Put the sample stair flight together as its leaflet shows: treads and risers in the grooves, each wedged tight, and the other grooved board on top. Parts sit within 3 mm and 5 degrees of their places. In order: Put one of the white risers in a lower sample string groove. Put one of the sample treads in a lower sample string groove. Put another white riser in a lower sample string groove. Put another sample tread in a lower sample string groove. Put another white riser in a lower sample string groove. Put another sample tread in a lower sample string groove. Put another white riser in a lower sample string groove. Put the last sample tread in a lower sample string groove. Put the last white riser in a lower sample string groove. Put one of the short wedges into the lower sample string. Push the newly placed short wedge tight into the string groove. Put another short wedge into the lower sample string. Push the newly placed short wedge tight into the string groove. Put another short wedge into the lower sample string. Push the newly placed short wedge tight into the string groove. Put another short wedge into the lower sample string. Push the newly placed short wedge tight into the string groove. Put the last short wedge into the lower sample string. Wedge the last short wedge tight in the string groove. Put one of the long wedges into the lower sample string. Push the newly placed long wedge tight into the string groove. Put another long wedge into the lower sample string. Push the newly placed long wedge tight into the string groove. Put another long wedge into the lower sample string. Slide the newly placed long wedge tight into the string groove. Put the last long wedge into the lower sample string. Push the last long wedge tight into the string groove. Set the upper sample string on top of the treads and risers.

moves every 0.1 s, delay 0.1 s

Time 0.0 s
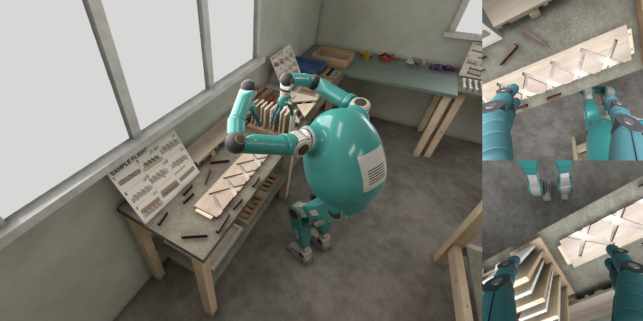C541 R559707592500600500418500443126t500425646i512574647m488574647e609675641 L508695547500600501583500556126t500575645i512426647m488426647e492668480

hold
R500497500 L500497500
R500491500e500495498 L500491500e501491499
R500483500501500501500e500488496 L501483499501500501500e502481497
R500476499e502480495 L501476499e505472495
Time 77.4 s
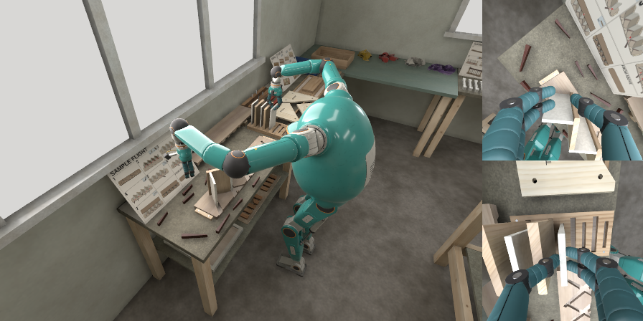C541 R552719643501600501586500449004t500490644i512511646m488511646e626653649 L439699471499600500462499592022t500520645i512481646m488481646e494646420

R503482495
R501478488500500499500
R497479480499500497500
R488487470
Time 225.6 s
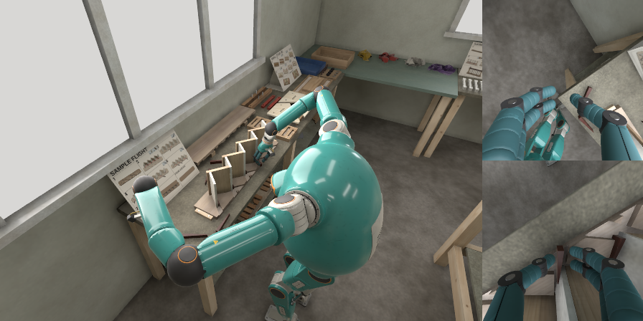C541 R527751544478597504420484442022t500480646i512519647m488519647e602654560 L425703395499600500469500595021t500520646i512481647m488482646e466647333

R502500490498483508500t500501500m500499500e510494498
R502500490497483508500
R502500491497483508500
R502501492497483507500
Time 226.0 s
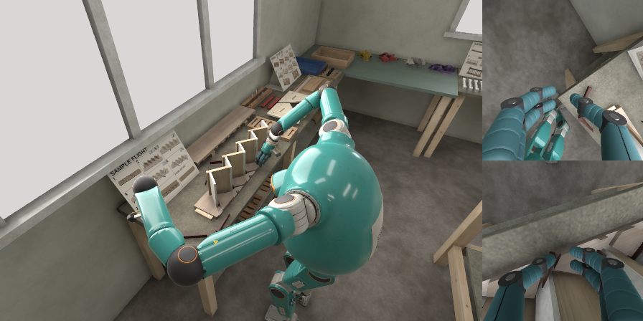C541 R527750540466594493440473425021t500481646i512518647m488518647e607652559 L425703395499600500469500595021t500520646i512481647m488482646e466647333

R501504493496483507500
R500507495496484506500
R499508499497487505500
R497507503497491504500
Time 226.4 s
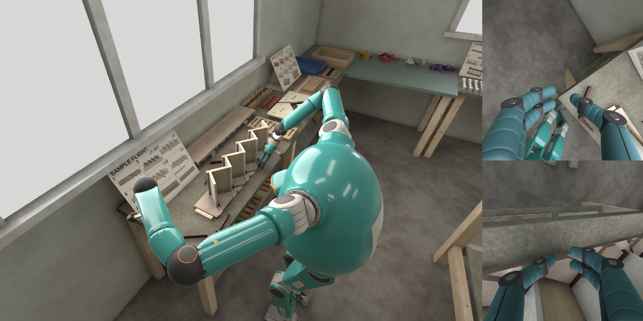C541 R528752537461589479463463415020t500481646i512518647m488518647e608653559 L425703395500600500469500595021t500520646i512481647m488482646e466647333

R497504506
R496501509500498501500
R495500515
R495500519500500500500
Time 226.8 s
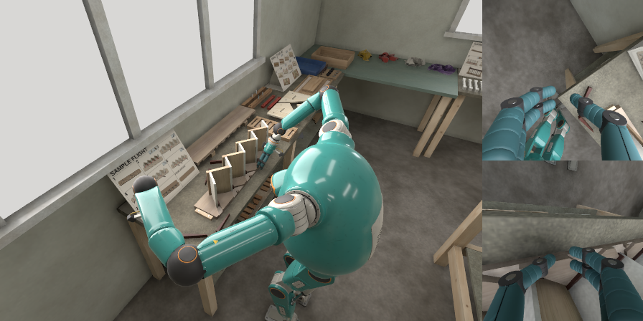C541 R526754540460588474470461413020t500481646i512518647m488518647e607655559 L425703395499600500469500595021t500520646i512481647m488482646e466647333

R495501520
R494501520
R496500517
R497501513
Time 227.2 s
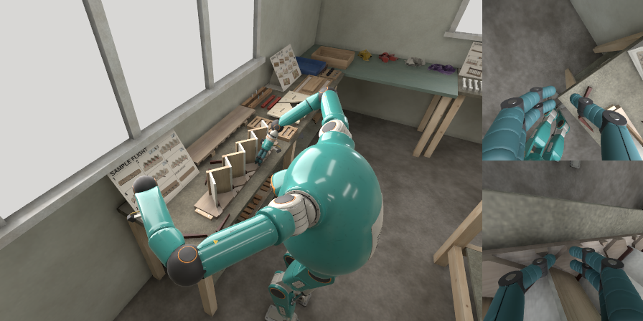C541 R523754549460588474469461413020t500481646i512518647m488518647e606657560 L425703395499600500469500595021t500520646i512481647m488482646e466647333

R498501510
R498501508
R497500507
Rt500495502
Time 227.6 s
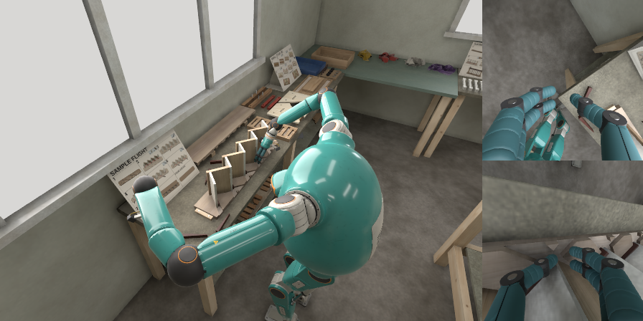C541 R523754552460588474469460414016t500485644i512518647m488518647e606658560 L425703395499600500469500595021t500520646i512481647m488482646e466647333

Rt500493502
Rt500492502
R497499503t500488502i500502500m500502500
R499498496t500487503
R502496488t500487503i500502500e502491500
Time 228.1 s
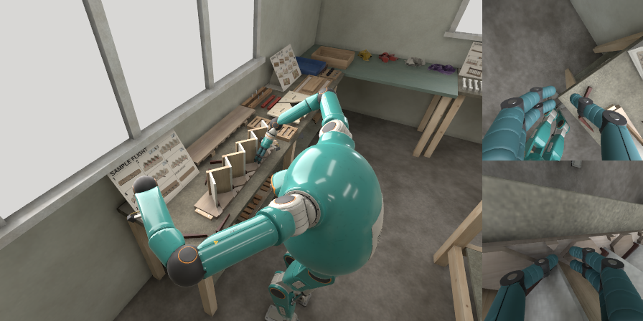C541 R523754551460588474469461413022t500480645i512519647m488519647e606657560 L425703395499600500469500595021t500520646i512481647m488482646e466647333

R505493480501502500500t500490502
R505490474501504499500t500500499
R500491469501507497500t500505499
R496496464500511496500t500509498
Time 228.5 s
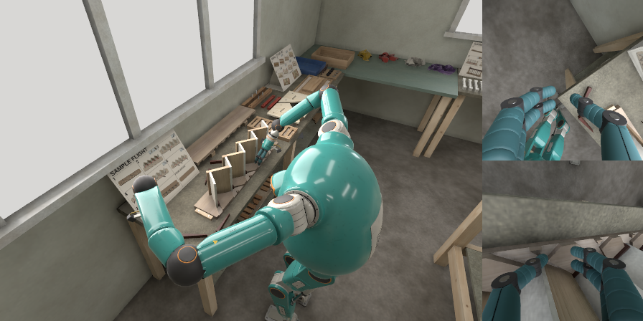C541 R524751543460589477465462414032t500471647i512520647m488520647e607653560 L425703395499600500469500595021t500520646i512481647m488482646e466647333

R489496466501513498500t500505499
R487498468501513498500
R486499469501513497500
R486500469501513497500t500501500
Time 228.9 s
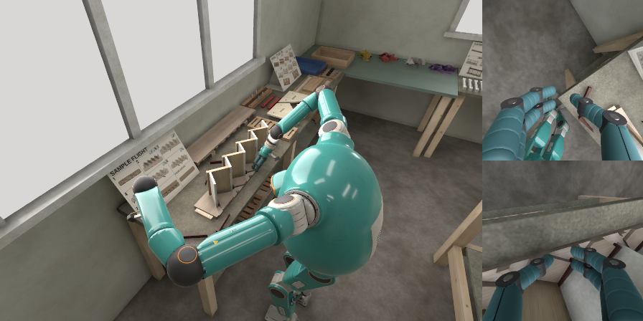C541 R519750526460591488446466423025t500478645i512520647m488520647e599656560 L425703395500600500469500595021t500520646i512481647m488482646e466647333

R486499469502513497500
R485500469502513497500
R485500470501512497500
R486500469500512497500
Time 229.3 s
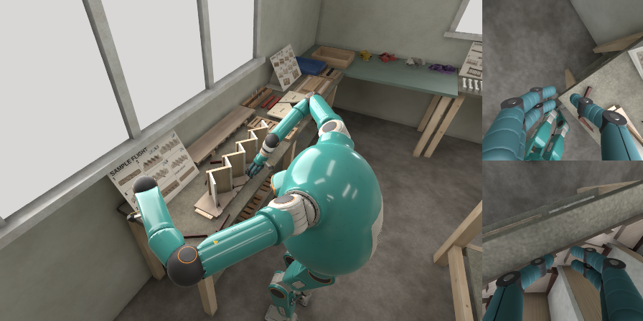C541 R513750513463593498431471434025t500478645i512520647m488520647e586666560 L425703395499600500469500595021t500520646i512481647m488482646e466647333

R485500469501513497500e460519491
R486501469501513497500e457518487
R485501469501512497500e458517484
R485501469500512497500e459518481
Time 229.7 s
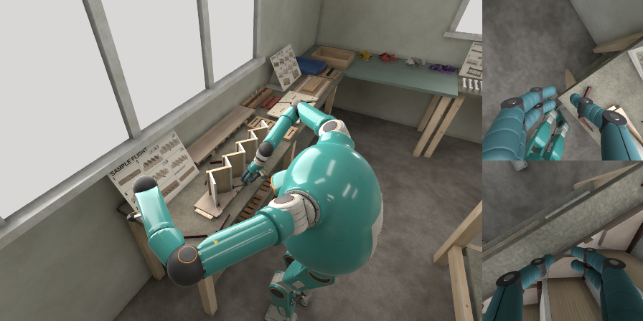C541 R506750500468594506418475448025t500478645i512520647m488520647e567674555 L425703395500600500469500595021t500520646i512481647m488482646e466647333

R485500469500512497500
R486501469500512497500
R485500469500513497500
R485500469500513497500
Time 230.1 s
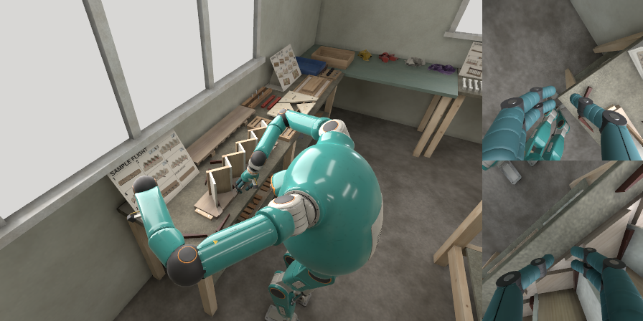C541 R500750488473596511410479462025t500478645i512520647m488520647e554679547 L425703395499600500469500595021t500520646i512481647m488482646e466647333

R485500470500512496500
R485500470499512497500
R485500469499512497500e473507469
R485501469499512497500e474505468
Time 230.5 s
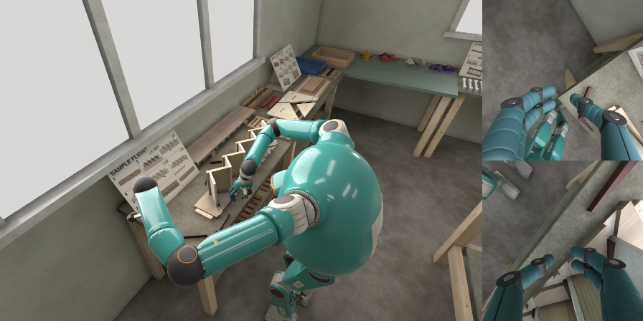C541 R494750474480597515403483481025t500478645i512520647m488520647e540685534 L425703395499600500469500595021t500520646i512481647m488482646e466647333

R485501470499512497500
R486500470499512497500
R485499470499512497500
R485500470499512497500
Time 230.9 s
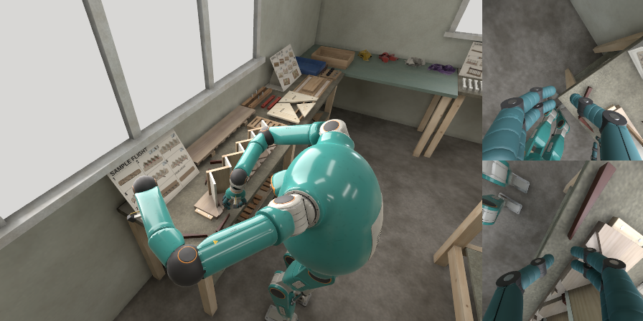C541 R487750459490598517401489502025t500478645i512520647m488520647e528688515 L425703395499600500469500595021t500520646i512481647m488482646e466647333

R485501470498513498500
R485500471498513498500
R485500471498512497500
R485500470498512497500
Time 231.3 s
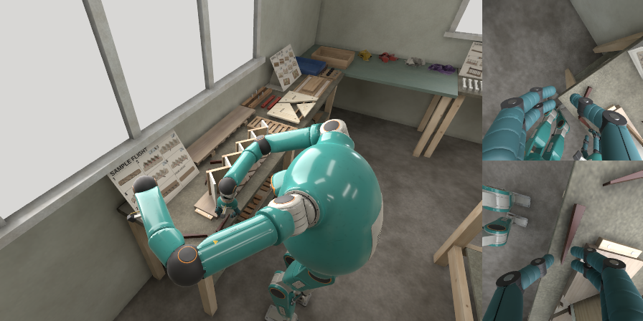C541 R481750448496599516402493519025t500478645i512520647m488520647e523690504 L425703395499600500469500595021t500520646i512481647m488482646e466647333

R485500470498513498500
R485500473498513498500
R488498484498513498500
R491497496498511499500
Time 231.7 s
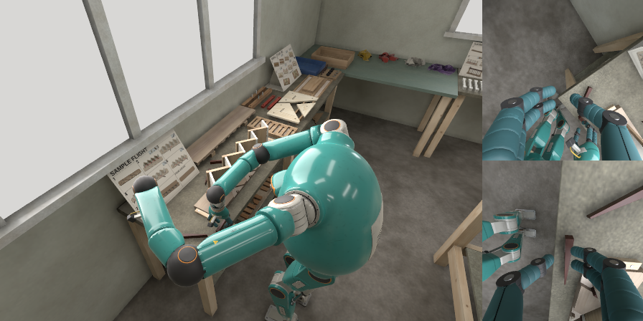C541 R474750435504599513408499538025t500478645i512520647m488520647e519689487 L425703395499600500469500595021t500520646i512481647m488482646e466647333

R494499502499508500500
R496501502500505500500
R497502501
hold
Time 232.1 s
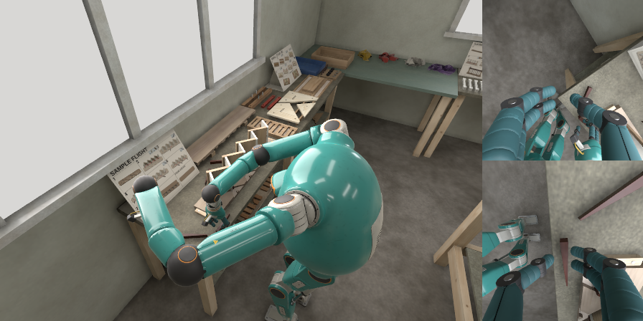C541 R472750436506599512413500549025t500478645i512520647m488520647e519688484 L425703395500600500469500595021t500520646i512481647m488482646e466647333

R500500500
hold
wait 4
R500506502499501500500
R500513503499502500500
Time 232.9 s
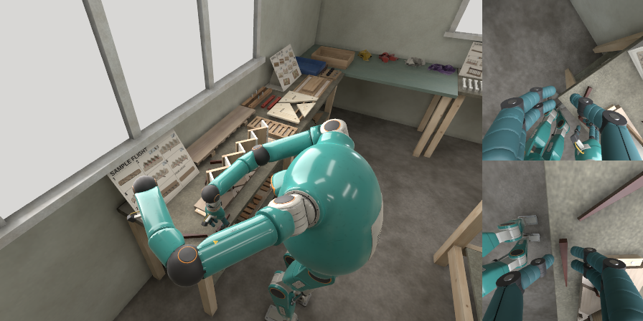C541 R472750436506599512412500548025t500478645i512520647m488520647e519689484 L425703395500600500469500595021t500520646i512481647m488482646e466647333

R501515504
R501514502e502503501
R500513501
R500511501
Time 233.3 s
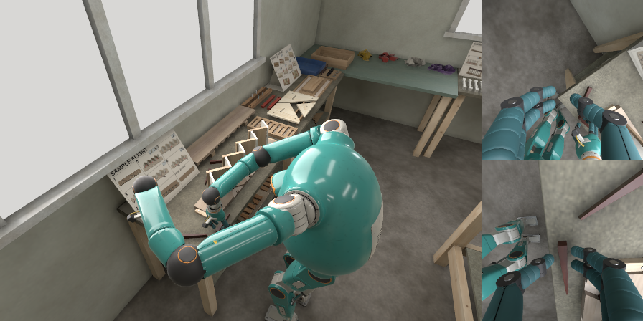C541 R472756437506599511413500550025t500478645i512520647m488520647e520691484 L425703395499600500469500595021t500520646i512481647m488482646e466647333

R500506500500500501500
R500502501
hold
R500500500
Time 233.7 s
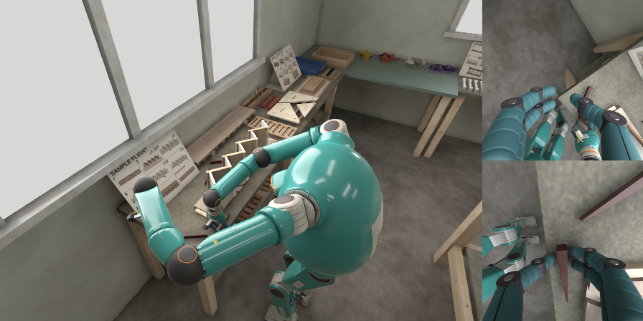C541 R472759437505599511413499550025t500478645i512520647m488520647e520692484 L425703395500600500469500595021t500520646i512481647m488482646e466647333

Rt500504500i500495500m500496500
Rt500505500i500494500m500495500
Rt500505500m500495500
Rt500505500i500494500m500495500
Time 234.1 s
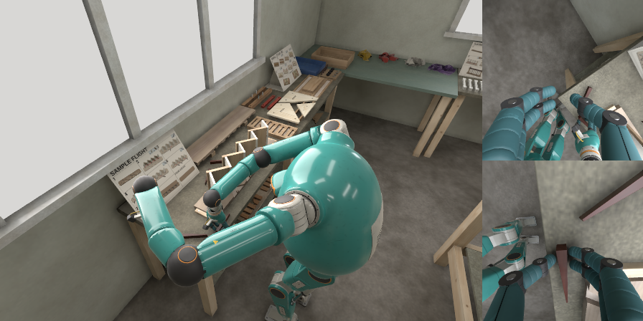C541 R472759437505599511413499550017t500482645i512516647m488517647e520692484 L425703395500600500469500595021t500520646i512481647m488482646e466647333

Rt500505500i500494500m500495500
Rt500505500i500494500m500495500
Rt500500499i500499499m500494500
Rt500509496i500492496m500493497
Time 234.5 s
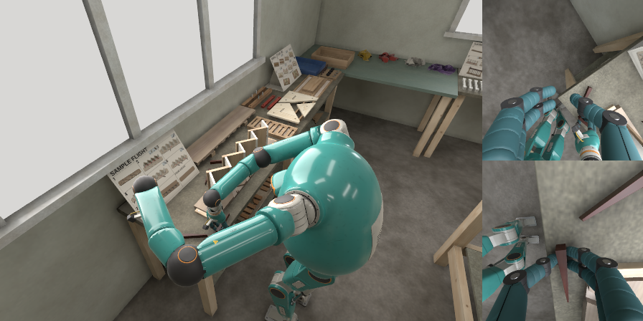C541 R472759437505599511413499550010t500485646i512512648m488513647e520692484 L425703395499600500469500595021t500520646i512481647m488482646e466647333

Rt500519491i500485493m500487494
Rt500526486i500480490m500483490
Rm500483491
R500498500t500524487i500480491m500482491
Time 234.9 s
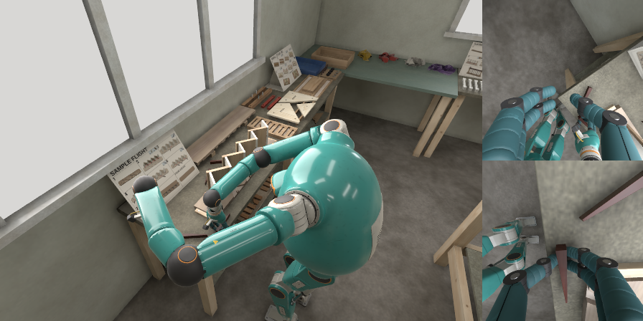C541 R472759437505599511413499550007t500487645i512512646m488511646e520692484 L425703395500600500469500595021t500520646i512481647m488482646e466647333

R501489499
R504483497500499500500t500523488
R510493491500496500500
R517507486500493500500
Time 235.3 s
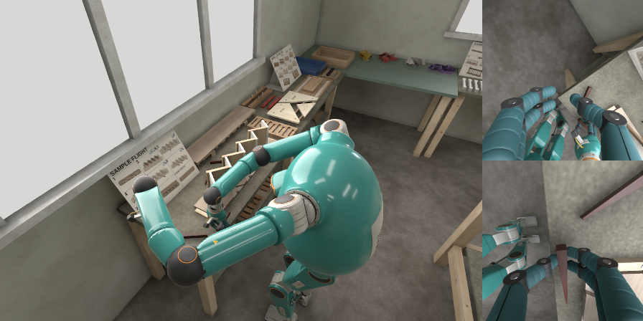C541 R474755435505599511412499547007t500487645i512512646m488511646e520691485 L425703395499600500469500595021t500520646i512481647m488482646e466647333

R519509486500490500500
R518504488500487500500
R519500485501486500500
R522497481500487500500
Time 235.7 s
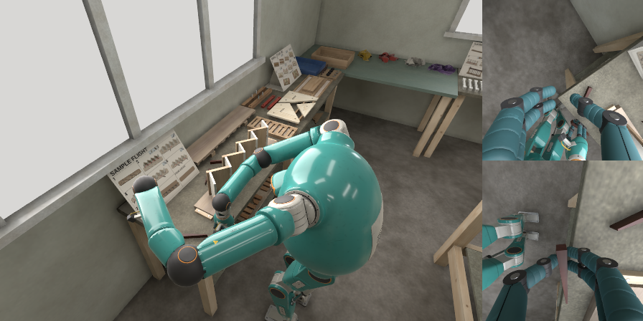C541 R483757429502599512405499530007t500487645i512512646m488511646e521694485 L425703395500600500469500595021t500520646i512481647m488482646e466647333

R523496484500487499500e499499499
R522496493500485499500
R521496506500484500500
R521497518500483500500
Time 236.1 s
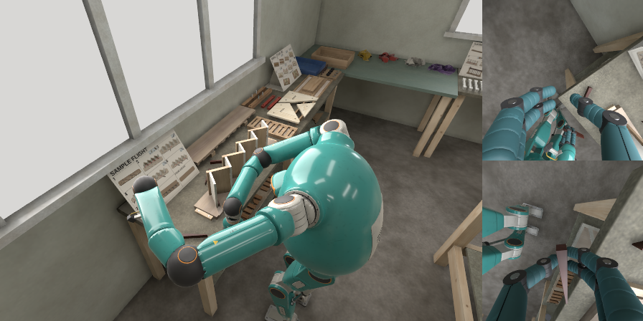C541 R492755426500599512400499508007t500487645i512512646m488511646e522694488 L425703395500600500469500595021t500520646i512481647m488482646e466647333

R519497525500483500500
R517497527499484500500
R515498528500485500500
R514498529500486500500
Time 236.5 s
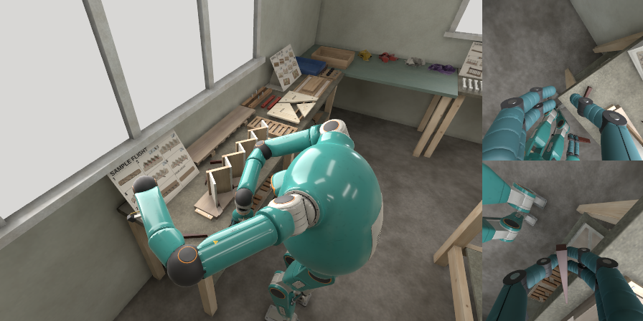C541 R500754437496599511401498483007t500487645i512512646m488511646e525693503 L425703395500600500469500595021t500520646i512481647m488482646e466647333

R514497529500486500500
R513497529500486500500e510489532
R513498530500486500500
R512498530500487500500
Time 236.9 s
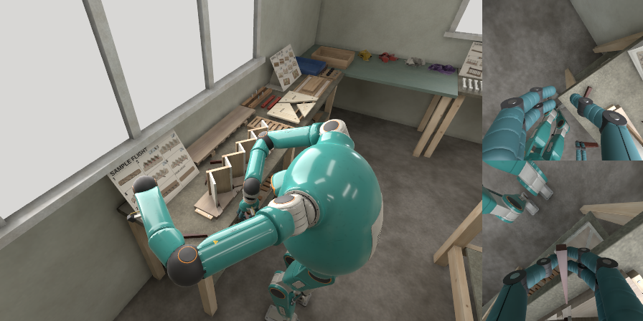C541 R506753449493599510407497464007t500487645i512512646m488511646e528691514 L425703395499600500469500595021t500520646i512481647m488482646e466647333

R512499530500487500500
R512498530500487500500
R512498530500487500500
R512498530500487500500
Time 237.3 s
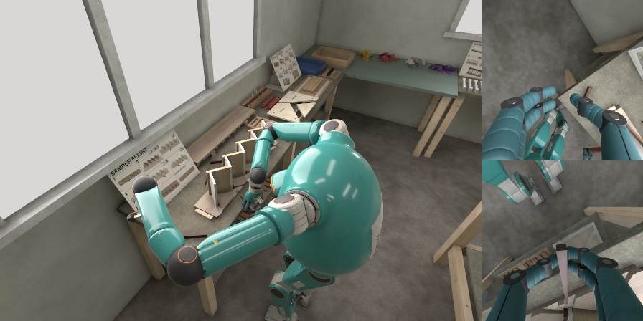C541 R511752462491599508416496446007t500487645i512512647m488511646e535686528 L425703395500600500469500595021t500520646i512481647m488482646e466647333

R512498531500488500500
R511498529500489500500
R506499517500493500500
R502499505
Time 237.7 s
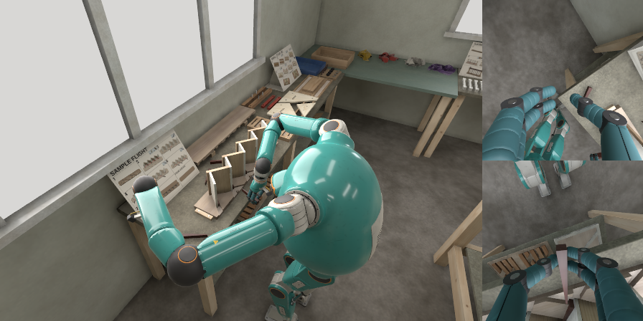C541 R516751475489599506427496432007t500487645i512512647m488511646e546681540 L425703395500600500469500595021t500520646i512481647m488482646e466647333

R500500500
R499500500501500500500
hold
R501500502500499500500
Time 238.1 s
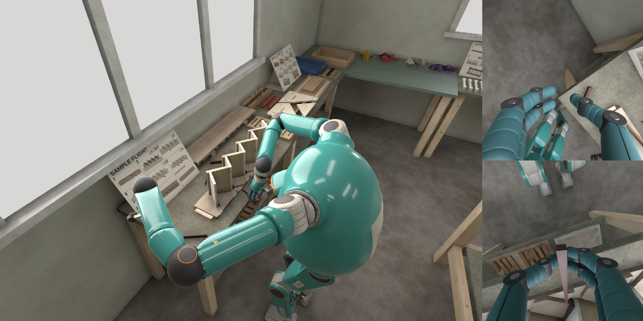C541 R516751475489599506427496431007t500487645i512512647m488511646e547680541 L425703395500600500469500595021t500520646i512481647m488482646e466647333

R505499513500495500500
R509498525500490500500e523484521
R511498531499488500500e529480524
R511498531499487500500
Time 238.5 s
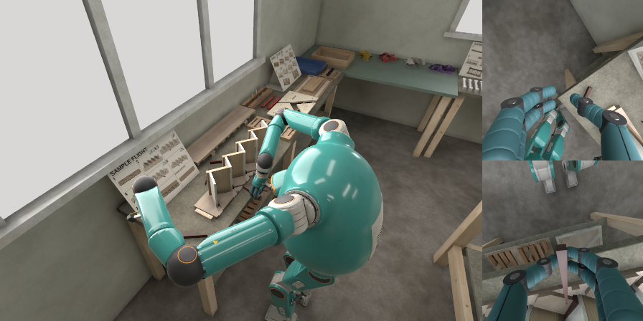C541 R519751484488599504436496423007t500487645i512512647m488511646e555675549 L425703395499600500469500595021t500520646i512481647m488482646e466647333

R511498531500487501500
R510498531500488501500
R511499531500488500500
R511498531500488500500
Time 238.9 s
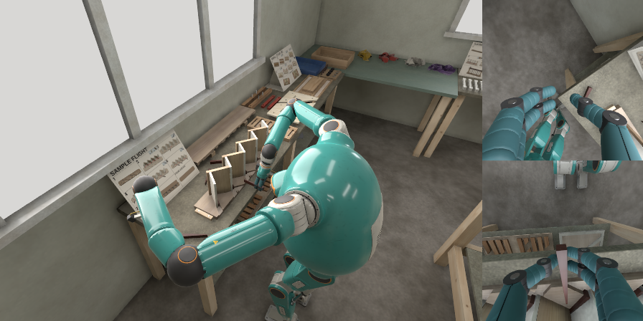C541 R524750498487599501453495412007t500487645i512512647m488511646e570667557 L425703395500600500469500595021t500520646i512481647m488482646e466647333

R511498531499488500500
R511498531499488500500
R510498531500488500500
R510498531500488500500
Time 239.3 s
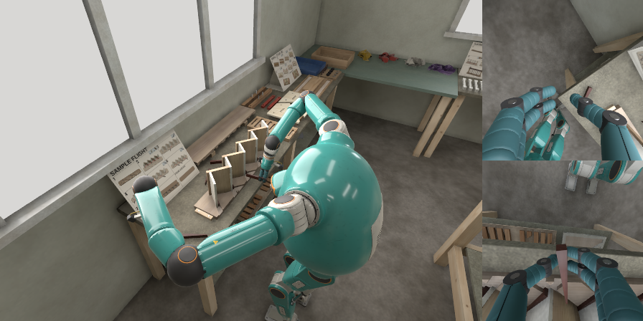C541 R529749512487599498470494405007t500487645i512512647m488511646e585659560 L425703395500600500469500595021t500520646i512481647m488482646e466647333

R510498531500488500500
R510498531500488500500
R510498532500488500500
R509498532500487500500e520485498
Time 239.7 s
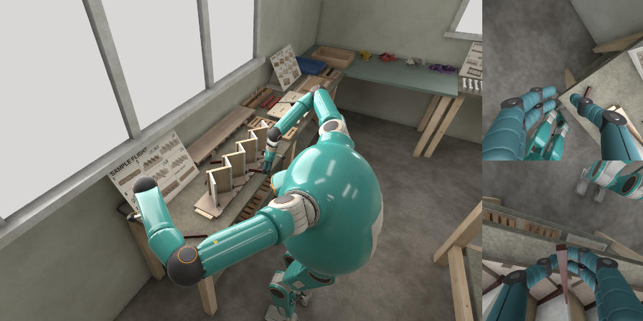C541 R534748525488599495488493401007t500487645i512512647m488511646e597653560 L425703395500600500469500595021t500520646i512481647m488482646e466647333

R509499531500487500500
R509499531500488500500
R509500531500488500500
R508499532500488500500
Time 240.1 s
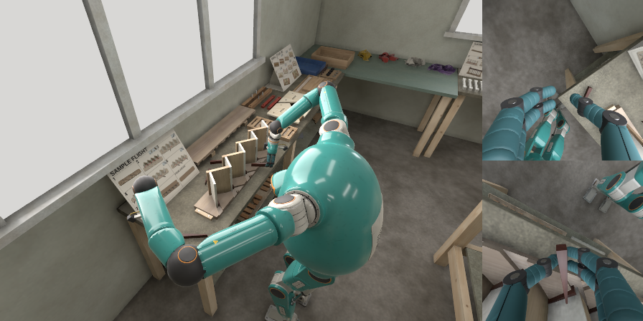C541 R537748539489599492507493400007t500487645i512512647m488511646e605648559 L425703395500600500469500595021t500520646i512481647m488482646e466647333

R507500531500488500500
R506501529500488500500
R502502526500490500500
R499503522500492500500
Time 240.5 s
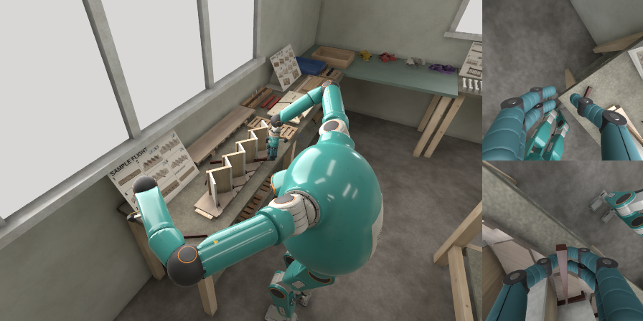C541 R540748552490599490523492403007t500487645i512512647m488511646e607648559 L425703395500600500469500595021t500520646i512481647m488482646e466647333

R499503512500495500500
Ri500479490
hold
hold
